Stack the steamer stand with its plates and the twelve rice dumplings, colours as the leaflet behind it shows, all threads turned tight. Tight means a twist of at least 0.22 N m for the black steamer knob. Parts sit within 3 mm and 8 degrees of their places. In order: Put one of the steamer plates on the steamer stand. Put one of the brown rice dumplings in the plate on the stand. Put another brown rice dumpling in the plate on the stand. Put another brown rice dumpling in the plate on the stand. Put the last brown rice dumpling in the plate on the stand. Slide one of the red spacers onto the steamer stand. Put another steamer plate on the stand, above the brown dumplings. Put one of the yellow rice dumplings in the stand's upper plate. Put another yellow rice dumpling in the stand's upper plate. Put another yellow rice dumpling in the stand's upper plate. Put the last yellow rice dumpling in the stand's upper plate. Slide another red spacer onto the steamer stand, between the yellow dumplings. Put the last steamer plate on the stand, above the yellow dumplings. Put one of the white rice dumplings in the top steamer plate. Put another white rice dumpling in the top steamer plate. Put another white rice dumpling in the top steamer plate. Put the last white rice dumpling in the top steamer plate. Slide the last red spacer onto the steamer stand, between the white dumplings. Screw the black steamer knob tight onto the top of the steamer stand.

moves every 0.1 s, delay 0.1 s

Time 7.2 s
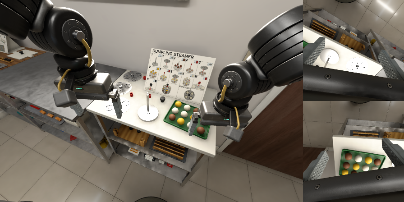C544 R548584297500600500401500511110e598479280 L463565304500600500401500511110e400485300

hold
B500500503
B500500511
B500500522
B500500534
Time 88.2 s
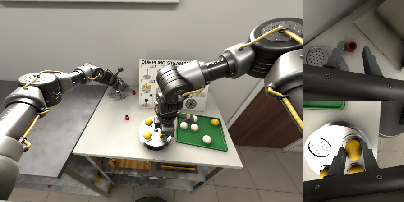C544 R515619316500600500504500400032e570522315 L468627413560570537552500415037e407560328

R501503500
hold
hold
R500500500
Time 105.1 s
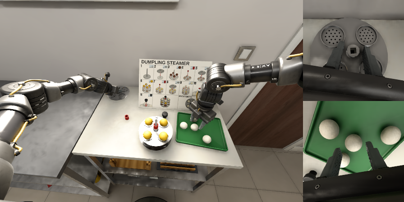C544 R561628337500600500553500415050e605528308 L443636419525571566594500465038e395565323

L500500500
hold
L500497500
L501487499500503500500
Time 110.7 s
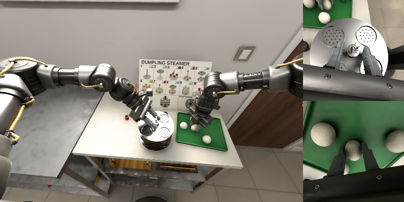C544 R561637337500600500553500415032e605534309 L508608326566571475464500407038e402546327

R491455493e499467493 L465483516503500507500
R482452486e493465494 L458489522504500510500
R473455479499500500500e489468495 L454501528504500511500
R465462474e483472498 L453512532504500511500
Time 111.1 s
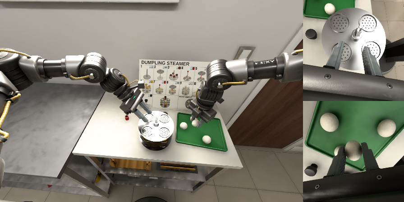C544 R557621335500600501553501415032e604524307 L496602332560577477465500406038e396538324

R459470470e476479502 L455521534503500512500
R455478467e470481504 L457526534504500512500
R452483465 L459531533504500512500
R450486467 L462534530504500512500
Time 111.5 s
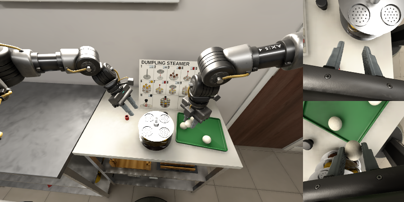C544 R542609324500600500553500415032e596514307 L479609345548586482465500406038e394534323

R448487471 L468535526504500511500
R445488478 L477534520504500509500
R444489487 L487529512503500507500
R444492499e448495501 L494521505502500505500
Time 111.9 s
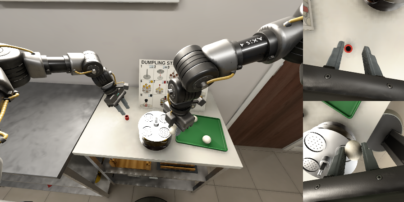C544 R522603313500600500553500415032e578509310 L466622356536592486465500406038e398536325

R448496511e451499500
R457504516e459505501 L500503500
R468514514
R481521510
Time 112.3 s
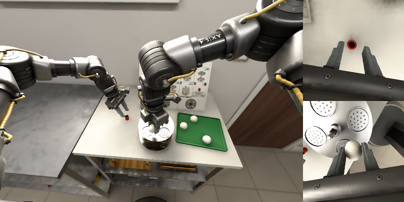C544 R501602315500600499553499415032e559509311 L465627357532594488465500406038e400538326

R492521505
R499514502501500501500
hold
hold
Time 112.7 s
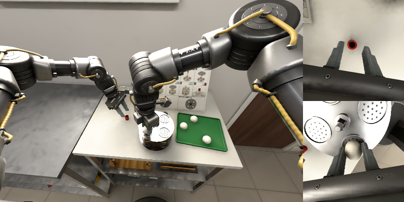C544 R496609318500600499553499415032e553515312 L465628357532594488465500406038e400538326

hold
R500500500
R500500500500500500518
hold
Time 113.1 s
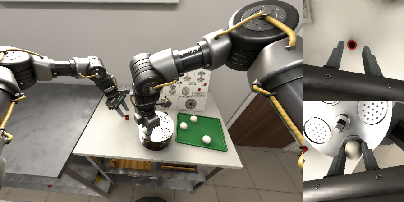C544 R496610318499600500553500415032e553515313 L465628357532594488465500406038e400538326

hold
hold
R500498500
R500488500
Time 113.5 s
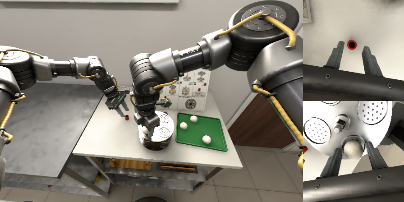C544 R496610318500600500553500415050e553515313 L465628357532594488465500406038e400538326

R502476500500501500500
R507465502500503500500
R513462505500504500500
R523468510500504500500
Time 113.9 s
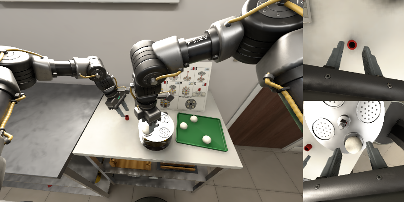C544 R498600319499600500551500414050e555510311 L465628357532594488465500406038e400538326

R532479515500504500500e530485494
R542494520499505500500e536494497
R548505523500505500500
R552516524500505500500
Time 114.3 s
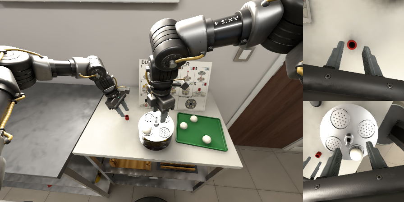C544 R511593325499600500545500411050e566504308 L465627357532594488465500406038e400538326

R551522524500505499500
R549528523500506499500
R546532522500506499500
R542538519500506500500
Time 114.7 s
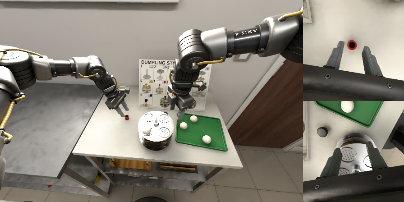C544 R531602334500600500539500408050e582510309 L465627357532594488465500406038e400538326

R537542517500505500500e523527505
R529546513501505500500e516529506
R519545509501505500500e510529506
R510538504
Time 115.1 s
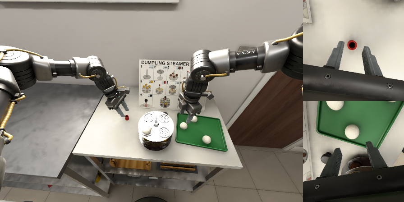C544 R544619340500600500532500405050e591521311 L465628357532594488465500406038e399538326

R504528502500503499500
R501515501
R500506500
hold
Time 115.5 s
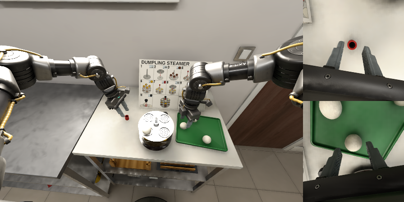C544 R547629341500600499529499404050e592529313 L465627357532594488465500406038e400538326

hold
hold
R500509500501500501500
R499518500
R500523500
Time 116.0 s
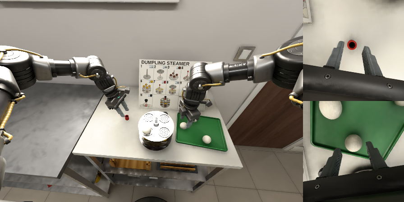C544 R547630341500600500529500404050e593530313 L465627357532594488465500406038e400538326

R500518500
R500511500
hold
hold
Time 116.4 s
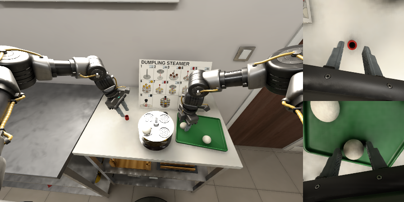C544 R546637340500600500529500404050e592536314 L465627357532594488465500406038e400538326

R500499500500500500481
hold
hold
hold
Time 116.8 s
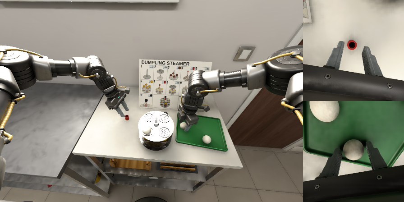C544 R546637341500600500529500404048e592536314 L465627357532594488465500406038e400538326

hold
hold
R500498499
R500488499
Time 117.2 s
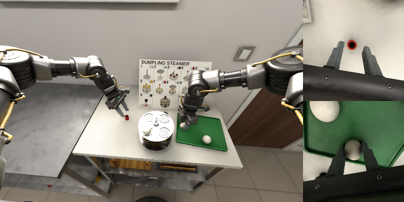C544 R546637341500600500529500404033e592536314 L465627357532594488465500406038e400538326

R499475500
R494460499e498470495
R487451498
R477448497
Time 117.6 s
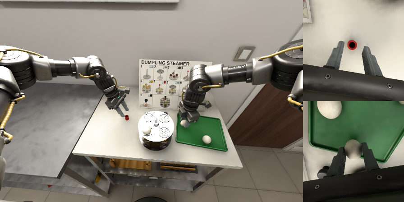C544 R546629340499600500529500404033e592530313 L465627357532594488465500406038e400538326

R469450497
R461454496
R456459496
R451465495e459475496
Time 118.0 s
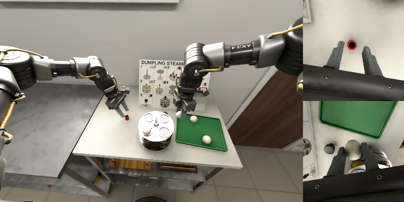C544 R535609340499600500529501404033e585517312 L465628357532594488465500406038e400538326

R449469495e455480496
R447476494e454486496
R449485494
R455500495
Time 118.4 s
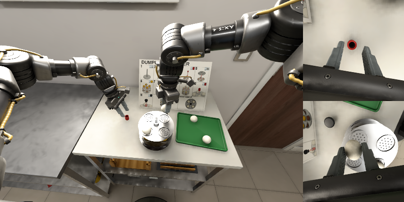C544 R515596338500600500529500404033e568509311 L465627357532594488465500406038e400538326

R464513497
R476526498
R486533499
R495530499
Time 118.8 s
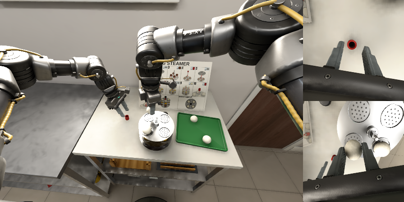C544 R500600337500600500529500404033e554512312 L465627357532594488465500406038e400538326

R499521500
R500511500
hold
hold
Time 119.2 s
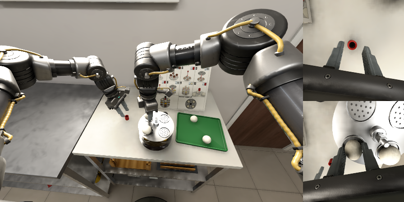C544 R498609337500600500529500404033e552519314 L465627357532594488465500406038e400538326

hold
R500500500500500500517
hold
hold
